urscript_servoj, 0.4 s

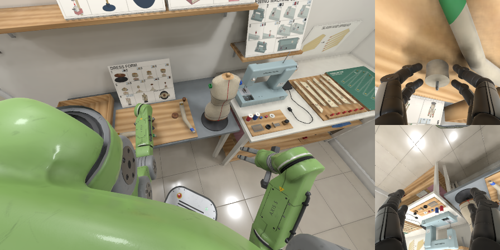R joints -5 -57 71 114 127 137 42, 371 -180 1028, 38 0 -93, 0 100 0, 126, tips 18 -74 147, 18 74 147, -18 74 147, -18 -74 147. L joints 34 -12 40 65 13 -87 -31, 435 502 794, 15 36 -92, -92 40 0, 60, tips 18 38 147, 18 -38 146, -18 -38 146, -18 38 146. Torso joints 756. Base. Camera 95 28 1588, 48 21 -85, 40 -92 0
servoj([-0.0822, -0.9904, 1.2476, 1.9970, 2.2129, 2.3835, 0.7404]) # right
rq_move(0) # right
set_thumb([0.018, -0.074, 0.147]) # right
set_index([0.018, 0.074, 0.147]) # right
set_middle([-0.018, 0.074, 0.147]) # right
set_ring([-0.018, -0.074, 0.147]) # right
servoj([0.5943, -0.2170, 0.7007, 1.1368, 0.2215, -1.5234, -0.5369]) # left
rq_move(134) # left
set_thumb([0.018, 0.038, 0.147]) # left
set_index([0.018, -0.038, 0.146]) # left
set_middle([-0.018, -0.038, 0.146]) # left
set_ring([-0.018, 0.038, 0.146]) # left
set_torso([0.756])
set_base([0.000, 0.000, 0.0000])

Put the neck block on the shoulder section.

servoj([0.5943, -0.2192, 0.7013, 1.1389, 0.2216, -1.5227, -0.5370]) # left
rq_move(154) # left
set_thumb([0.018, 0.033, 0.146]) # left
set_index([0.018, -0.033, 0.146]) # left
set_middle([-0.018, -0.033, 0.146]) # left
set_ring([-0.018, 0.033, 0.146]) # left
set_base([0.000, 0.000, -0.0002])
